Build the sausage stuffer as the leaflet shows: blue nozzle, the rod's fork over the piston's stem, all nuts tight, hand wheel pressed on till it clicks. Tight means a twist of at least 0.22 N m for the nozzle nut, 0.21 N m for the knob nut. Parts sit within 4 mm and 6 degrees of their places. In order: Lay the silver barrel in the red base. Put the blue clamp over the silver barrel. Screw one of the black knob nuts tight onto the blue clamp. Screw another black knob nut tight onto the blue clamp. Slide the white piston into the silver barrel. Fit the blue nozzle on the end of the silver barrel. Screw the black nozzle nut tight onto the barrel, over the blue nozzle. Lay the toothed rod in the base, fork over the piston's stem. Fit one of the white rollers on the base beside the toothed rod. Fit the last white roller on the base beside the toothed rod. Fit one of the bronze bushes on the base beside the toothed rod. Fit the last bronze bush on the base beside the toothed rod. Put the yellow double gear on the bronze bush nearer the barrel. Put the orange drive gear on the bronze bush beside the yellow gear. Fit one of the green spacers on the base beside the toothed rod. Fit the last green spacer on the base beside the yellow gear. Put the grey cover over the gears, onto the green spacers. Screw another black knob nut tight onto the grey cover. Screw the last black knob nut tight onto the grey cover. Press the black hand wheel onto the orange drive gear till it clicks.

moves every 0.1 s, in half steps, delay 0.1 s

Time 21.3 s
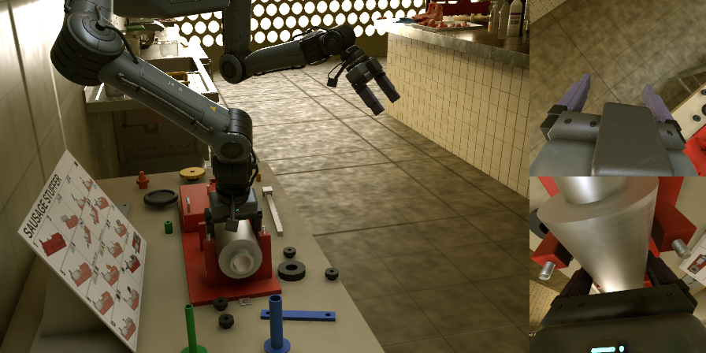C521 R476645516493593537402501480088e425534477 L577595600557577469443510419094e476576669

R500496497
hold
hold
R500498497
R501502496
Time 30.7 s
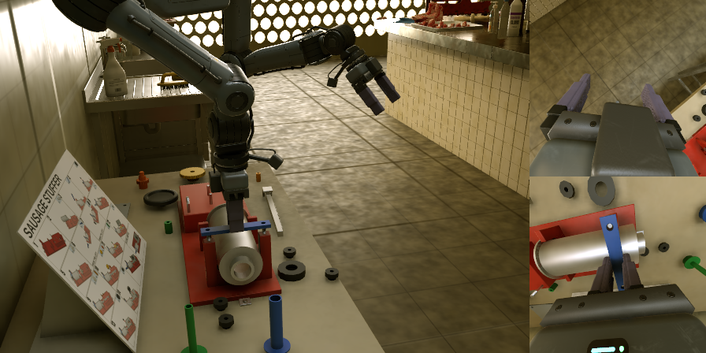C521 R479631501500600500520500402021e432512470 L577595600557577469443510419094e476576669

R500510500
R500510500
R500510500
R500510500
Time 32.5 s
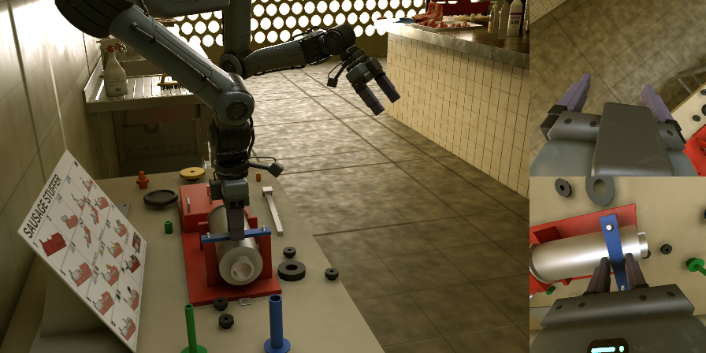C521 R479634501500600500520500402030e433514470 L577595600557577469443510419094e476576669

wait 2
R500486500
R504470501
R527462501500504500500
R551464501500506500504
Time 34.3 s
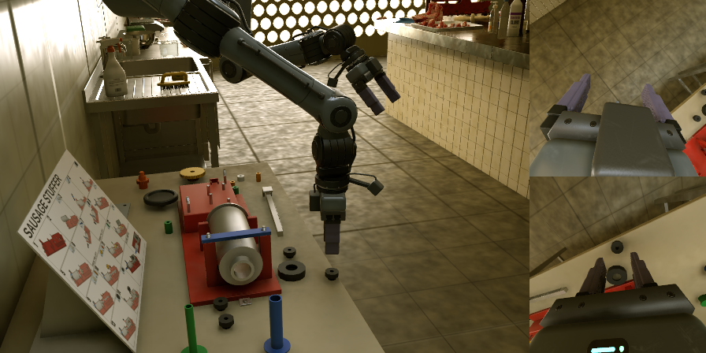C521 R528649504499600500494500400045e473531501 L577595600557577470443510419094e476576669

R501522496
hold
hold
hold
R500518500
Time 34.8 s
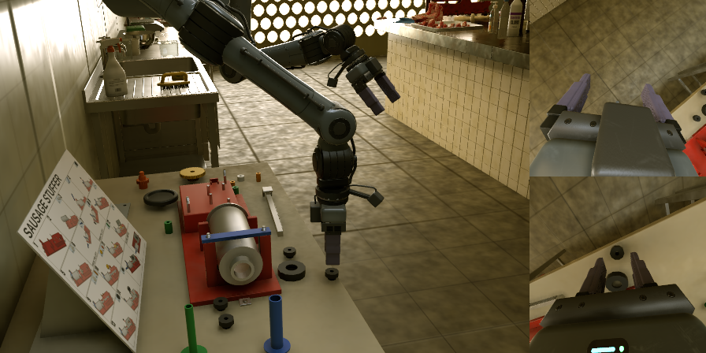C521 R529651504500600499494499400045e473532504 L577595600557577469443510419094e476576669

R500536500
R499542504501500499500
R500538500
R500532497
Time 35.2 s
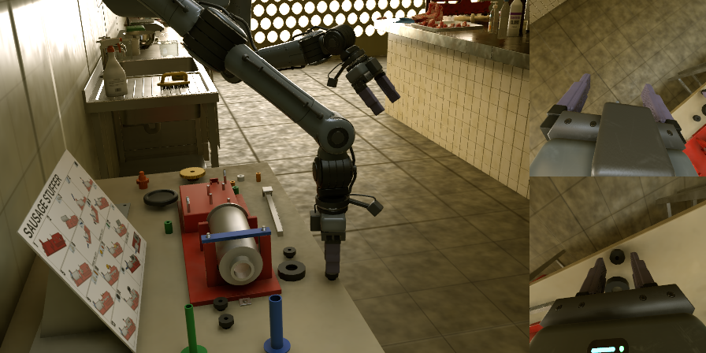C521 R529658504500600500494500400045e474539512 L577595600557577469443510419094e476576669

R501524501
hold
hold
hold
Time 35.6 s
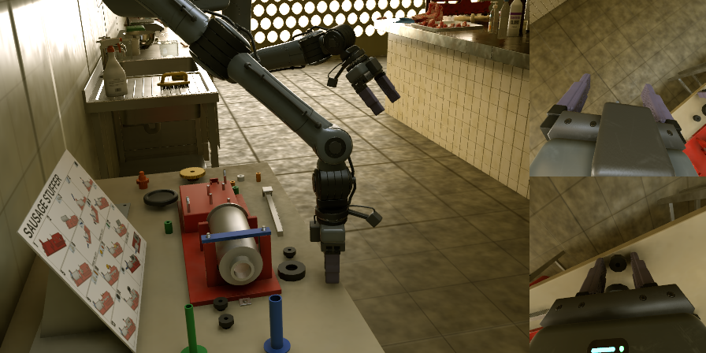C521 R529662505500600500494500400045e475541517 L577595600557577469443510419094e476576669

R501500499500500500470
hold
hold
hold
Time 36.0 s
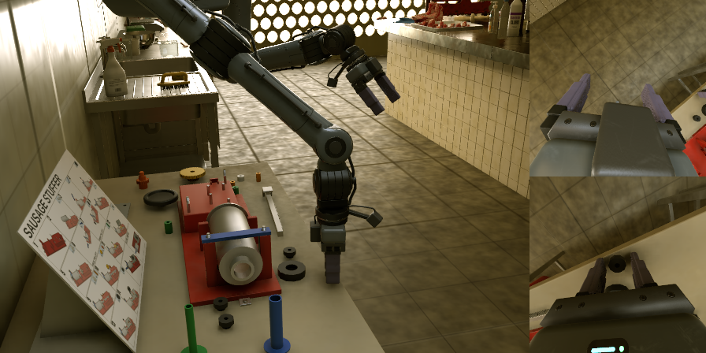C521 R529662504500600500494500400029e475542518 L577595600557577469443510419094e476576669

hold
hold
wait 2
R499484499
R496468499
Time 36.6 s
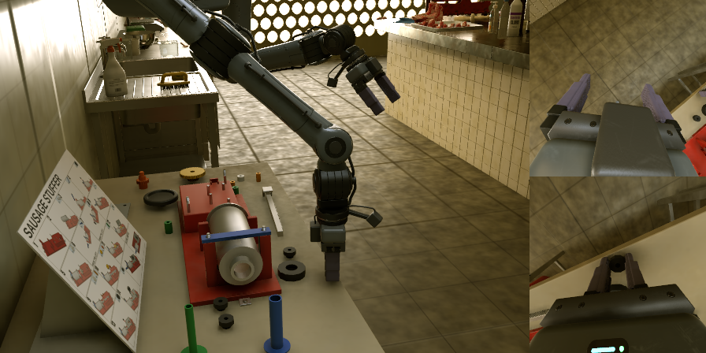C521 R529661505500600500494500400028e475540515 L577595600557577469443510419094e476576669

R484450496500498500500
R469436501501494501500
R453426500501490501500e445450404
R441426499500486500500e436452410
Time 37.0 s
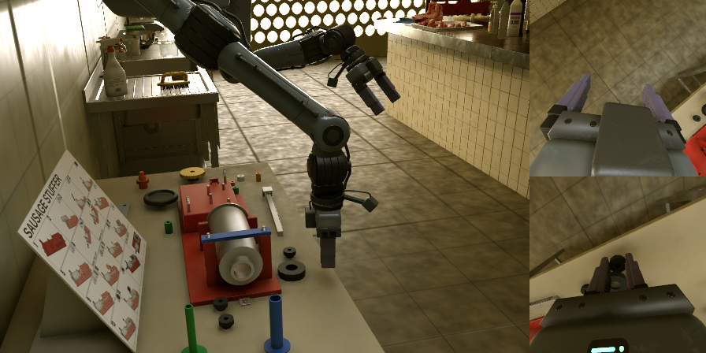C521 R522648504501600500498500400028e466530495 L577594600557577469443510419094e475575668

R432426499500486500500
R429426502501486501500
R431426501503486503500
R431428501501486501500
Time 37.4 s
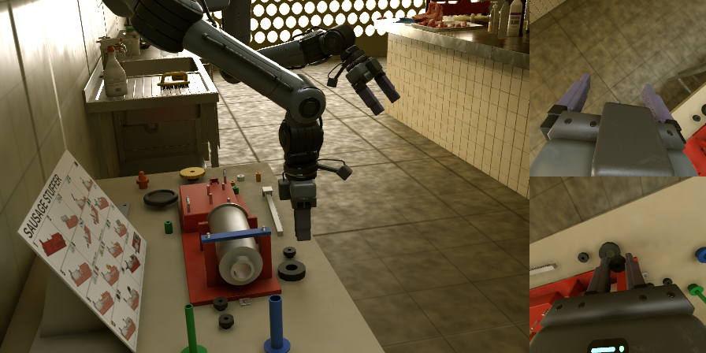C521 R509633504501600500508499400028e452519479 L577595600557577469443510419094e475576668

R429430499500486503500
R429434499500486503500
R450466500501490501500
R475506501501494501500
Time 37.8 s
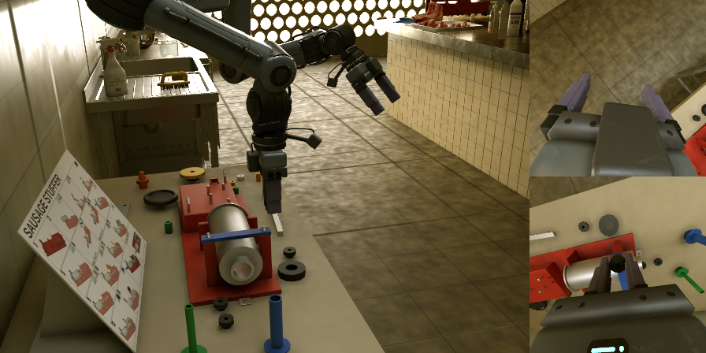C521 R495618503501600499518499402028e439511471 L577595599557577469443510419094e475576668

R492520503
hold
hold
hold
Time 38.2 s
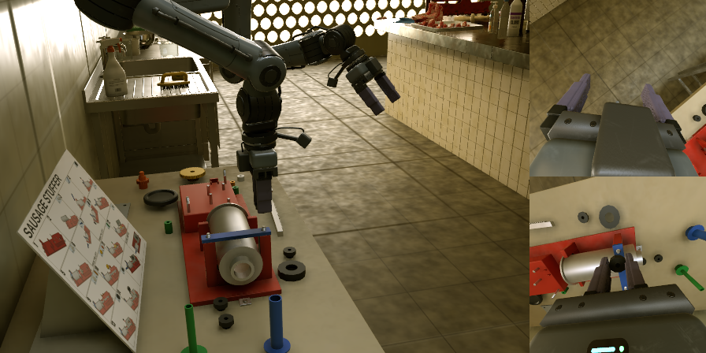C521 R493621504500600500520500402028e439512472 L577595600557577469443510419094e476576669

R501514499
R503528497
R501532499
R500530500
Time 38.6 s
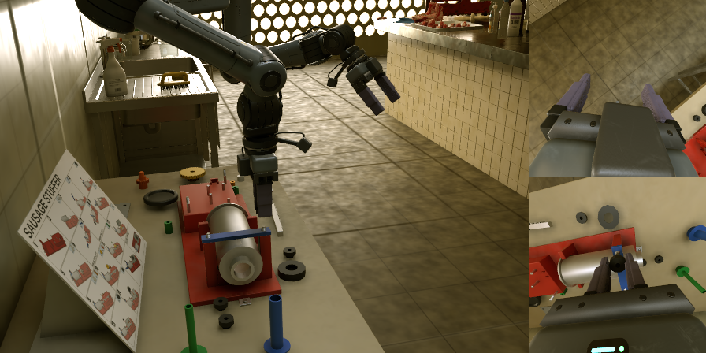C521 R493625503500600500520500402028e440514473 L577595600557577469443510419094e476576669

R500522500
R500514500
R500510500
R500508500
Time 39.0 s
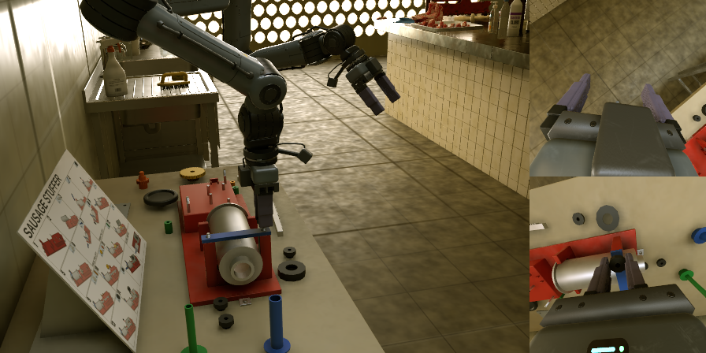C521 R493629503500600500520500402028e441517473 L577595600557577469443510419094e476576669

R500504497
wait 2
R500502497
R500504497499508501500
R500504497499544501500
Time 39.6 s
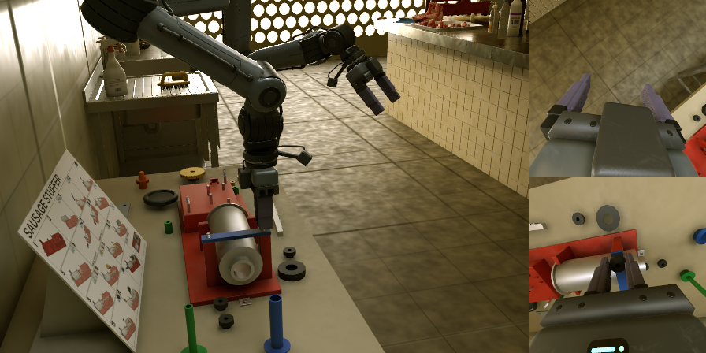C521 R493630504500600500519500402028e441517474 L577595600557577469443510419094e476576669

R500504497497584500500e494514503
R500504497499602499500
R500504497499606499500
R500504497499606501500
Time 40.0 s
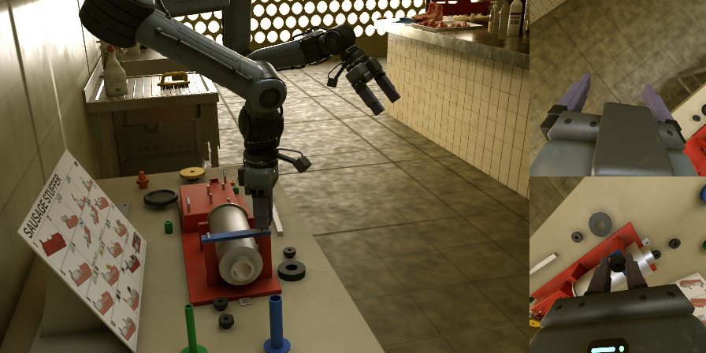C521 R493630504500600500450500414028e438521474 L577595600557577469443510419094e476576669

R500504497500606500500
R500504497499606499500
R500504497497606500500e490516505
R500504497500606500500
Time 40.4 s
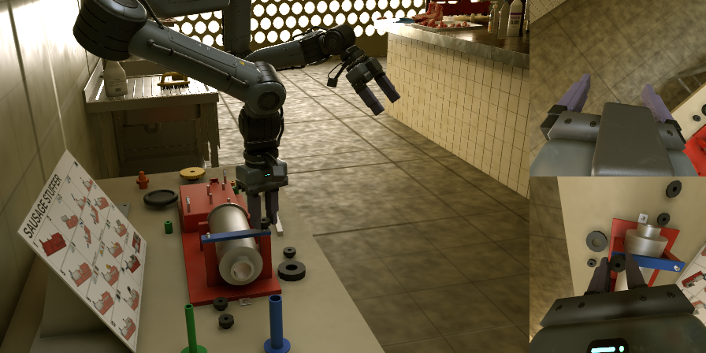C521 R493630503500600500403500476028e435525475 L577595600557577469443510419094e476575669

R501504499500606500500
R501504499500606500500
R501504499499606499500
R501504499499606499500e492516506
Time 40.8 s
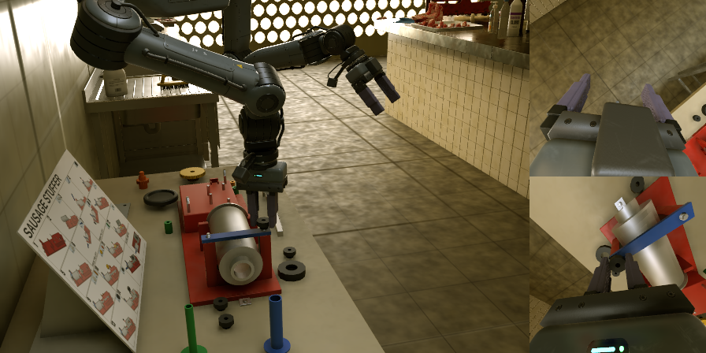C521 R493630503500600500410500544028e432529476 L577595600557577469443510419094e476575669

R501502499500606500500
R503502497500606500500
R503502497499606499500
R503502497499606499500
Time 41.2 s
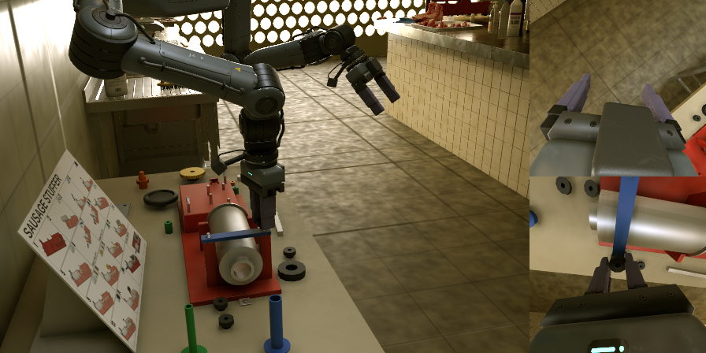C521 R493630504500600500468500595028e430533478 L577595600556577469443510419094e476575669

R503502497499608499500
R503502497499608499500e493514507
R501502496499606499511
R501502496499606499500
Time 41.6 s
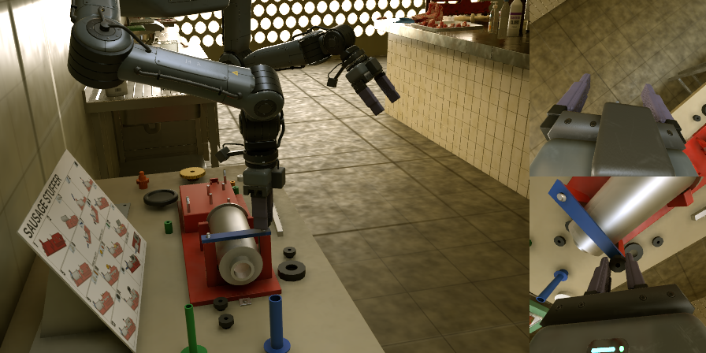C521 R493630504500600500555500583028e428537479 L577595600557577469443510419094e476575669

R501502496500598500500
R501502496500562500500
hold
hold
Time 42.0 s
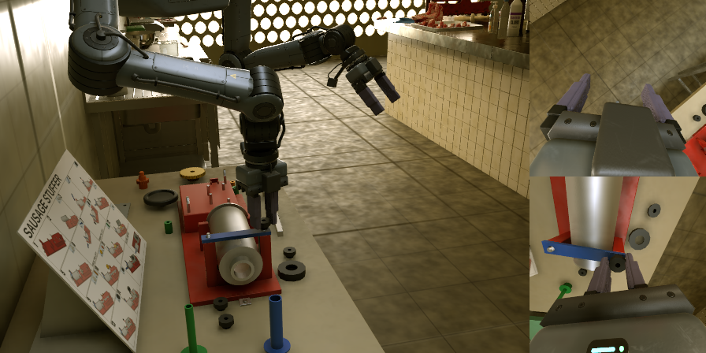C521 R493630503500600500587500549033e427539481 L577595600557577469443510419094e476575669

hold
hold
hold
R500500503
R500500503499494499500
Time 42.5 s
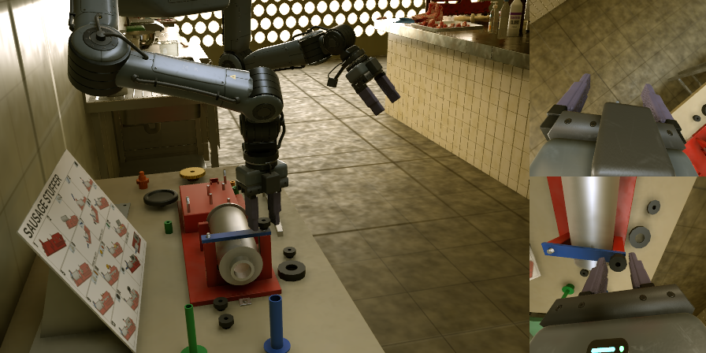C521 R493630503500600500587500549039e427539481 L577595600557577469443510419094e476575669

R500500503499456499500
R500500500499414501500e511484491
R501500499499398501500
R501500499500396500500
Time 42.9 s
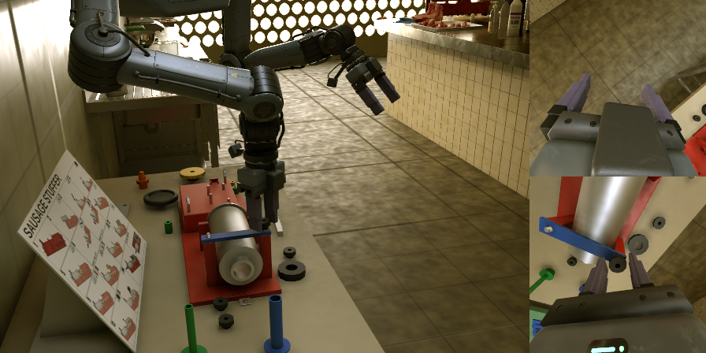C521 R493630504500600499550501587039e429537480 L577595600557577469443510419094e476575669

R499500501501394501500
R500500500501394501500e512480490
R501500501500394500500
R500500500500394500500
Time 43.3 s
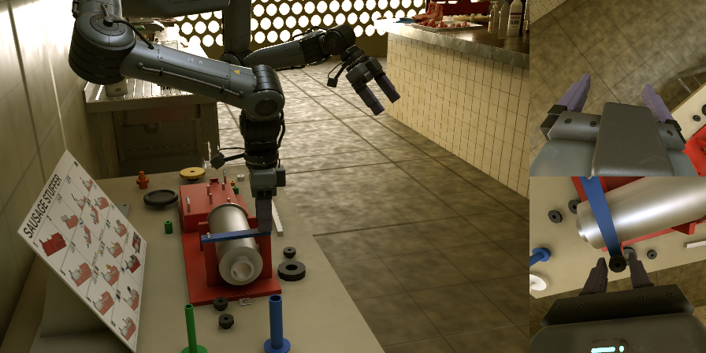C521 R493630504500600500472500596039e431533478 L577595600557577469443510419094e476576669

R500500500500394500500
R500500500500394500500
R500500500499394501500e515478492
R500500500499396501500
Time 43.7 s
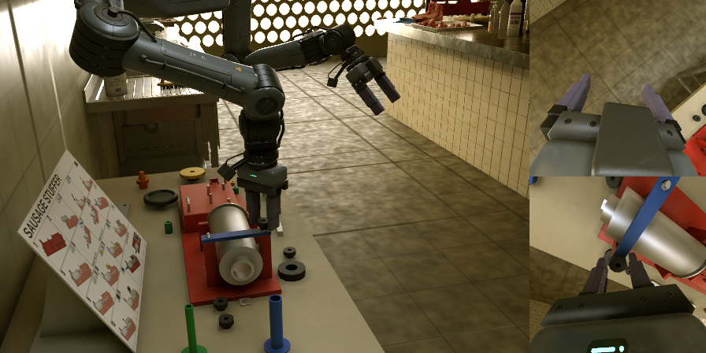C521 R493630504500600499411500545039e433529476 L577595600557577469443510419094e476576669

R501498501500394500500
R500500500500394500500
R499500499500396500500
R500500500500396500500e515476495
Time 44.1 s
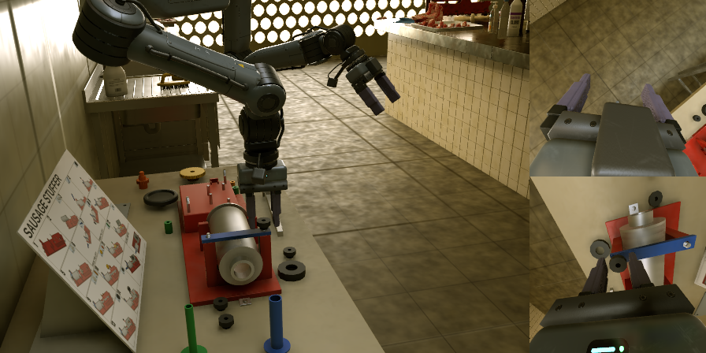C521 R493630504500600499409500458039e435525475 L577595600557577469443510419094e476576669

R500500500500394500500
R501498499500394500500
R500500500499394501500
R500500500499394501500
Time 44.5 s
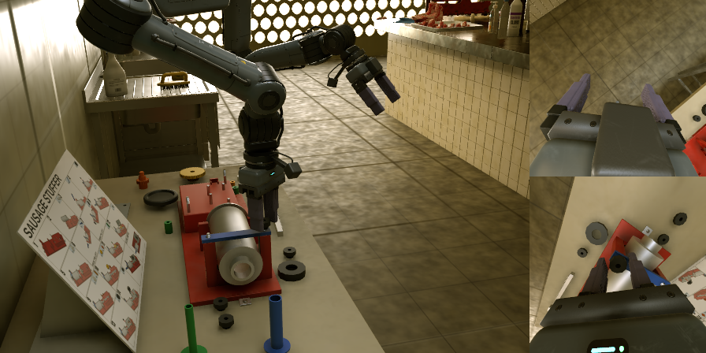C521 R493630503500600499459499409039e439520474 L577595600557577469443510419094e476575669

R500500503501394501500
R500500500501394501500e518476498
R500500500500394500500
R500500500500394500500
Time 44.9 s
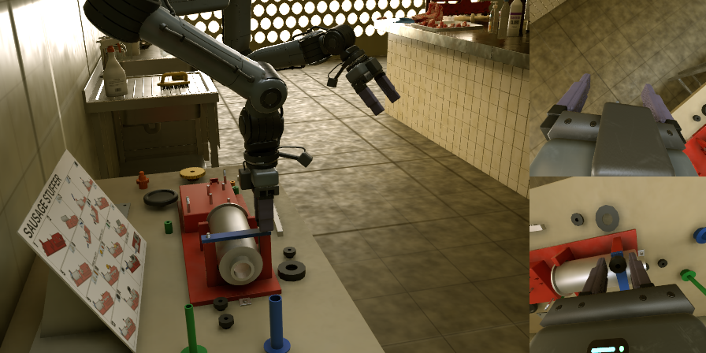C521 R493630504500600499547500412039e443515474 L577595600557577469443510419094e476575669

R500500500500396500500
R500500500500396500500
R499500499500394500500e527472503
R500500500500394500477
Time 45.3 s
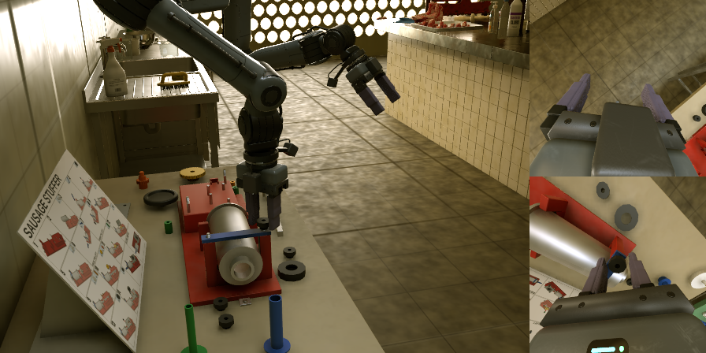C521 R493630504500600500596500473039e447510474 L577595600557577469443510419094e476575669

R503498500499394501500
R500498500499402501500
R500500500501440501500
hold
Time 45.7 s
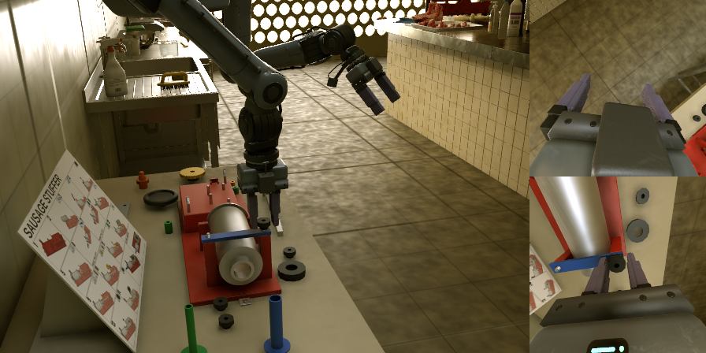C521 R493630504500600499596500529029e452506475 L577595600557577469443510419094e476575669

hold
hold
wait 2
R503500500500546500500
R503500500499590499500
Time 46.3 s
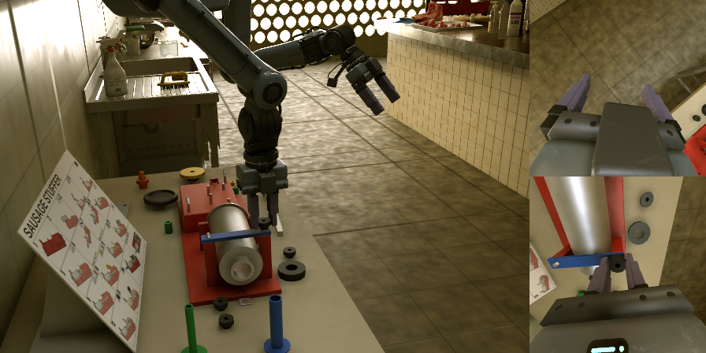C521 R493630504500600500597500525028e451506475 L577595600557577469443510419094e476576669

R503500500499606499500
R503500500500608500500
R503500500501606499500
R503500500500606497500
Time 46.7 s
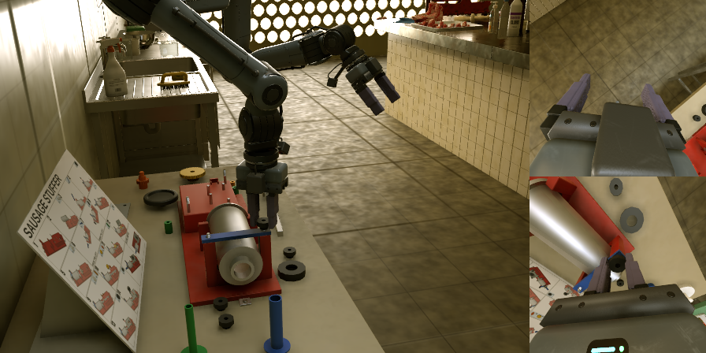C521 R493630504499600500586500448028e446512474 L577595600557577469443510419094e476576669

R503500500499606499500
R503500500499606499500e482520499
R503500500500606497500
R501500501499606499500
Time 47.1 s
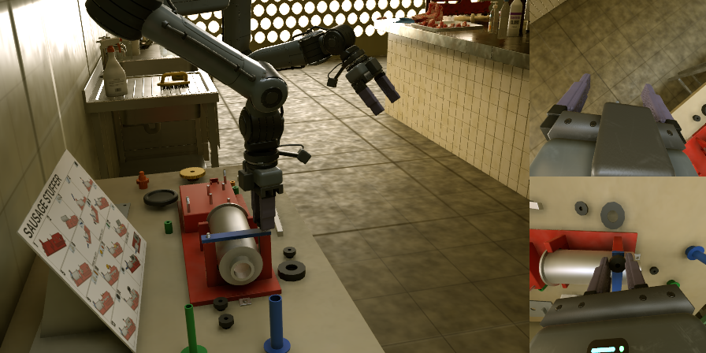C521 R493630504499600500511500401028e441517474 L577595600557577469443510419094e476576669

R501500501499606499500
R501500501499606499500e487516502
R501500501499606499500
R501500501499604499500
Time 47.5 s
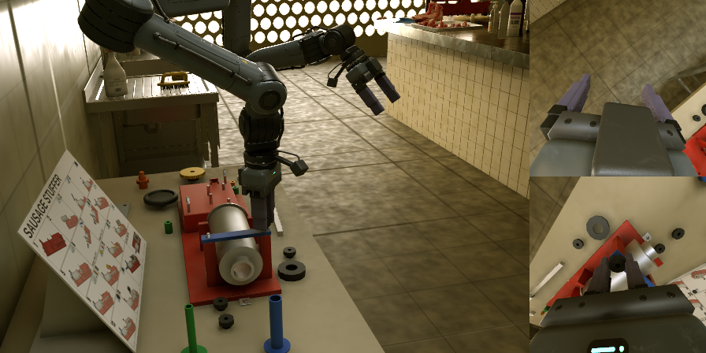C521 R493630504500600500444500417028e438522474 L577595600557577469443510419094e476575669

R501500501499604499500
R501500501500606500500
R501500501500606500500
R501500501500606500500e490514505
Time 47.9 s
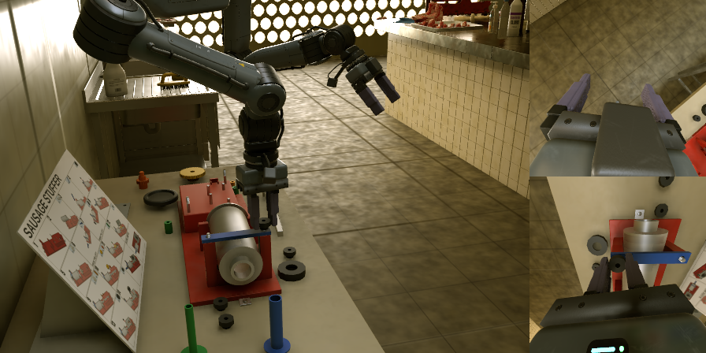C521 R493630504500600499400500493028e435527475 L577595600557577469443510419094e476575669

R501500501501606499500
R501500501499606499500
R501498501499606499500
R501498501500606497500
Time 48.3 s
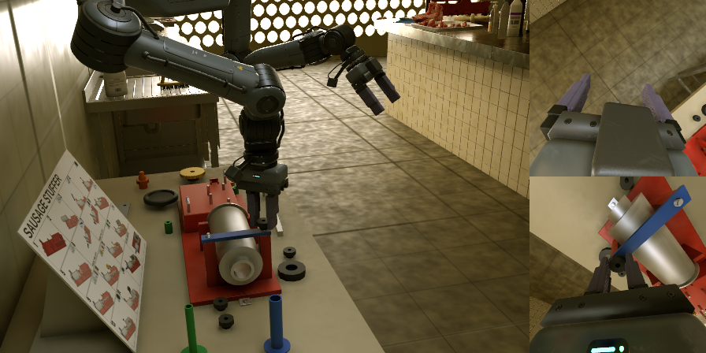C521 R493630504499600499420500560028e432531477 L577595600557577469443510419094e476575669

R501498501500606497500e489514503
R503498500500604497500
R503498500500604497500
R503498500499606499500
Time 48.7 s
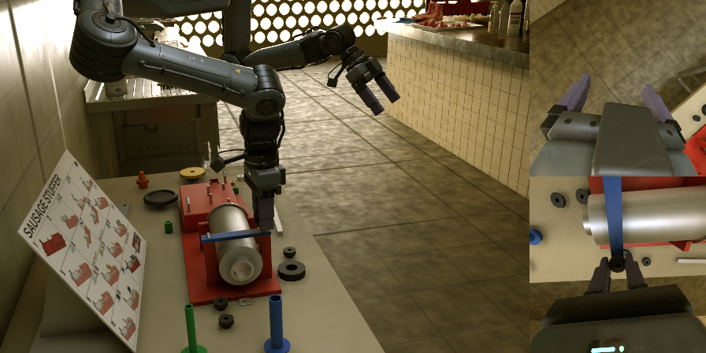C521 R493630504500600500498500600028e430534478 L577595600557577469443510419094e476576668

R503498500499606499500
R503498500500606497510e490512507
R503498500499606499500
R501498499499598499500
